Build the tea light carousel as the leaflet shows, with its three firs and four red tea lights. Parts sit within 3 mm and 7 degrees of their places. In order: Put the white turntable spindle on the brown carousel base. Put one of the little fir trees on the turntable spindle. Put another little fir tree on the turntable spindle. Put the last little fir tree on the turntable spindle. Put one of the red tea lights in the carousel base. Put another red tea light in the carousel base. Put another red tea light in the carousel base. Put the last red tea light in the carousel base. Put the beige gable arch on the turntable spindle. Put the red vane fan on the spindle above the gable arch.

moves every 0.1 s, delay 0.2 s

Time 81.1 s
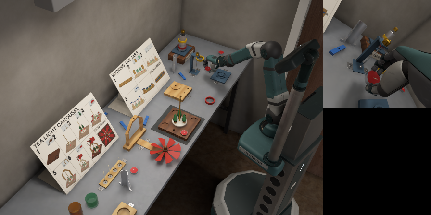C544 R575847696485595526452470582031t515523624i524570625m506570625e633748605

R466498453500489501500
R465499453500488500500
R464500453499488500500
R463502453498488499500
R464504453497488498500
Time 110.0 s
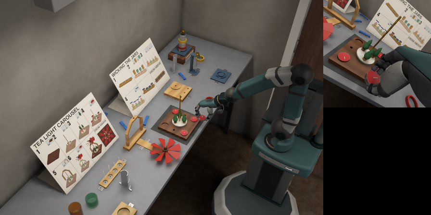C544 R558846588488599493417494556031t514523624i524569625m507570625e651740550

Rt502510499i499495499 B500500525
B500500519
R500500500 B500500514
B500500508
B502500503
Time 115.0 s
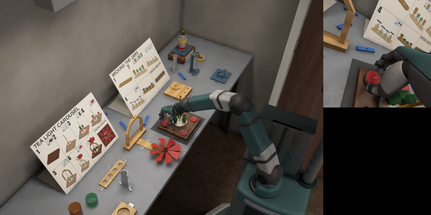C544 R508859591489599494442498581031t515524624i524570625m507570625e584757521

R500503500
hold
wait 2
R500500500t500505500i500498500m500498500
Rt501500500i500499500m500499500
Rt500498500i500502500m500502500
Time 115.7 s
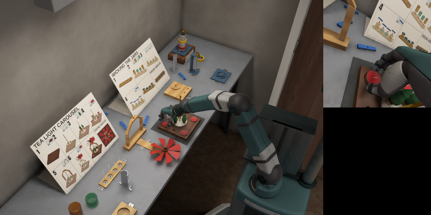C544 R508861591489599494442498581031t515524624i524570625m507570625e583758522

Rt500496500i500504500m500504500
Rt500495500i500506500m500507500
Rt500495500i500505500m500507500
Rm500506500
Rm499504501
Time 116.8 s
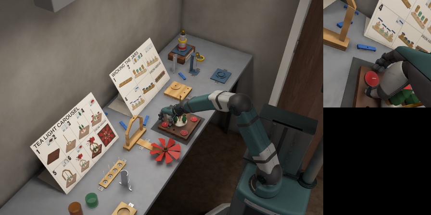C544 R508860591489599494442498581045t515517624i524576625m506579625e584757521

R492458493503497502500t500505500i500497500m500498500
R486454490505495503500t500501500i500499500m500498500
R480455485507493504500t500505499i500497499m500497499
R475458481507492504500t500499500i500501500m500499500
R469464477507490504500
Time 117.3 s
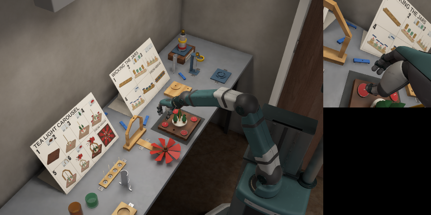C544 R505841589486599499439493579033t515524624i524570625m506572625e589752514

R464470475506489503500
R461475473505489501500
R460478472504489500500
R462480473504489499500
R467484476503490497500
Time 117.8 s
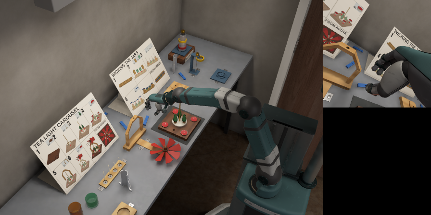C544 R488823578481598507427481565033t515523624i524571625m506571625e589749508

R477490483501492495500
R487495490500495496500
R494498496499498498500
R498499498
hold
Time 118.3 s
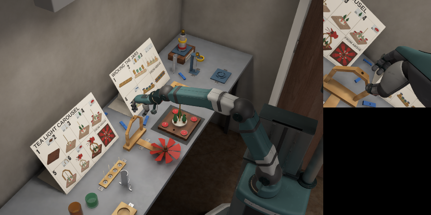C544 R474816568486599508416484552033t515523624i524571625m506571625e582752507

R500500499500500500500
R499501500
R492506500498499497500
R485512500497499495500
R482518501496499494500
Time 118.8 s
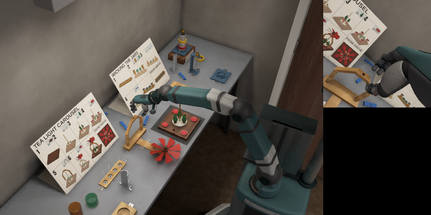C544 R473816568486599507416485552033t515523624i524571625m506571625e582753507

R485521501497499495500
R491519500498499497500
R496516500
R499509500
hold
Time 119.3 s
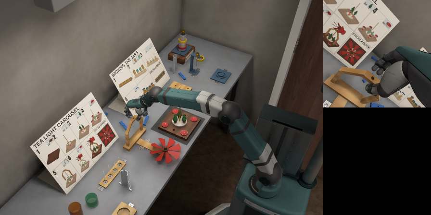C544 R466826568495600502414495551033t515523624i524571625m506571625e572761512

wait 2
Rt500504500i500495500m500495500
hold
Rt500504500i500495500m500495500
Rt500503500i500495500m500495500
Rt500503500i500495500m500495500
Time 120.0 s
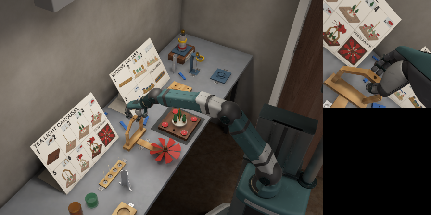C544 R466827568495600502414494551026t515526624i524567625m506567625e572761512

Rt500503500i500495500m500495500
Rt500504500i500495500m500495500
Rt500504500i500495500m500495500
Rt499500500i500499500m500499500
Rt500507498i499497498m500498498
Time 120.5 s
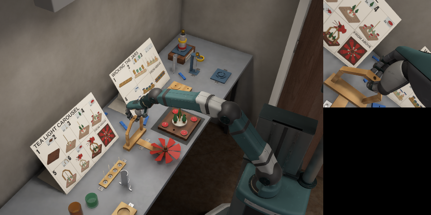C544 R466827568495600502414494551016t515529624i524561626m506561625e572761512

Rt501515496i499494498m500495497
Rt502519494i498492497m500492496
hold
Rt502518494i498490496m499491496
Ri499490497
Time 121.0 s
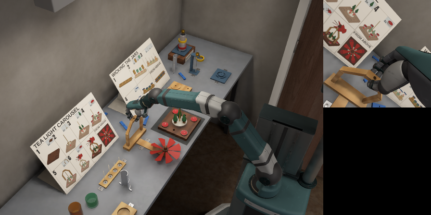C544 R466827568495600502414494551013t515532624i523559625m507560625e572761512

hold
hold
R500492500
R501484500
R504476498
R509472495
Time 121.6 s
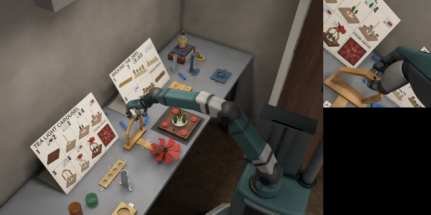C544 R466825568495600502414494551013t515531624i524559626m506559625e572761512

R519473490500500500500
R529478485
R534484483
R533490483
R526494487
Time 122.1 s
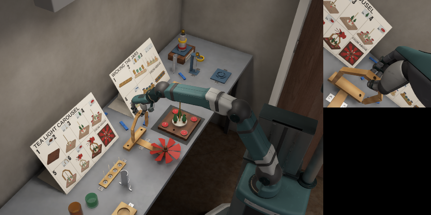C544 R477812562494600503414494551013t515531624i524559626m506559625e583751505

R517496492
R508497496
hold
R500500500
hold
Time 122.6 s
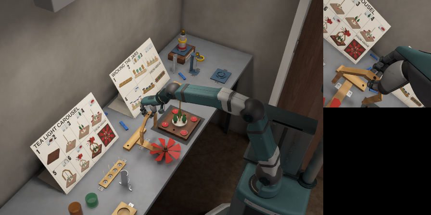C544 R485810558495600502414494551013t515531624i524559626m506559625e591747501

hold
B493500500
B481500500
B467500500
B456500499
